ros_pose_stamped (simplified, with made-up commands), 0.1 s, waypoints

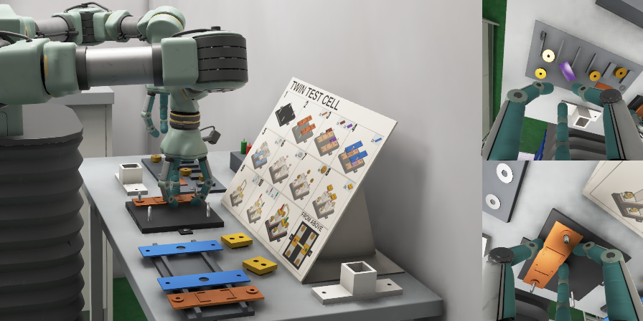R 414 -49 26, -2 0 -100, 2 -100 0, 45, tips 0 -41 147, 22 14 145, -19 13 145. L 449 237 101, 0 0 -100, 77 -63 0, 34, tips 0 25 147, 22 -13 147, -22 -13 147. Base. Camera 10 -1537 535, 32 91 -27, 95 -32 4
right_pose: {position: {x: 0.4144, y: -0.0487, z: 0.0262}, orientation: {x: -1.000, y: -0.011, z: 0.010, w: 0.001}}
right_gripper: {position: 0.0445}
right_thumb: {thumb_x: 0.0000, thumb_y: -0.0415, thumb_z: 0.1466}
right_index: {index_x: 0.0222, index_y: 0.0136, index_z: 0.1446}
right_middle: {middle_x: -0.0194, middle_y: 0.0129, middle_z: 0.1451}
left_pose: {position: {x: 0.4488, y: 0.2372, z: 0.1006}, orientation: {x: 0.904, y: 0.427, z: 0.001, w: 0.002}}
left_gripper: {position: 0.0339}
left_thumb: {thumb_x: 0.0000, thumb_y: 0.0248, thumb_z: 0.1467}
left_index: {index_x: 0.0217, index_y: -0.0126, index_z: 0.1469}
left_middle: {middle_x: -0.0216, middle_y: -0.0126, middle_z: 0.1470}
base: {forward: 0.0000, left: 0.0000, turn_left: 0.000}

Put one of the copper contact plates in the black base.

right_pose: {position: {x: 0.4142, y: -0.0498, z: 0.0260}, orientation: {x: -1.000, y: -0.011, z: 0.011, w: 0.002}}
right_gripper: {position: 0.0523}
right_thumb: {thumb_x: 0.0000, thumb_y: -0.0458, thumb_z: 0.1468}
right_index: {index_x: 0.0261, index_y: 0.0156, index_z: 0.1448}
right_middle: {middle_x: -0.0236, middle_y: 0.0148, middle_z: 0.1454}
left_pose: {position: {x: 0.4489, y: 0.2371, z: 0.1006}, orientation: {x: 0.904, y: 0.427, z: 0.002, w: 0.001}}
left_gripper: {position: 0.0346}
left_thumb: {thumb_x: 0.0000, thumb_y: 0.0248, thumb_z: 0.1468}
left_index: {index_x: 0.0219, index_y: -0.0129, index_z: 0.1471}
left_middle: {middle_x: -0.0219, middle_y: -0.0129, middle_z: 0.1471}
base: {forward: -0.0007, left: 0.0007, turn_left: 0.000}
